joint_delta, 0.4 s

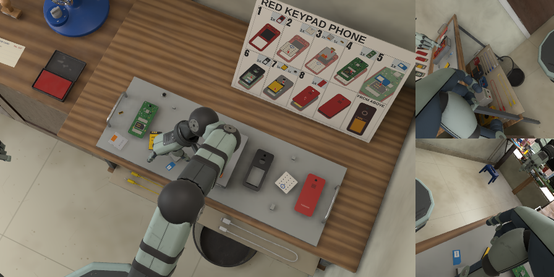R joints 131 18 -17 77 -69 -58 -57, 476 -251 906, -14 -1 -99, -7 100 0, 61, tips 13 -11 103, 13 89 104, 5 37 62, -9 33 56. L joints 134 43 38 98 33 -53 -121, 461 202 903, 0 2 -100, 17 98 2, 31, tips 13 -9 91, 13 -69 91, 5 -37 62, -9 -34 55. Torso joints 623. Base. Camera 110 -382 2201, 31 2 -95, 5 -100 -1

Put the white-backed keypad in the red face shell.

R492509507488499493503499t500500500i501500500m500500500r500500500 L495493504495498500505499t500500499i500500500m500500500r500500500 B523468447
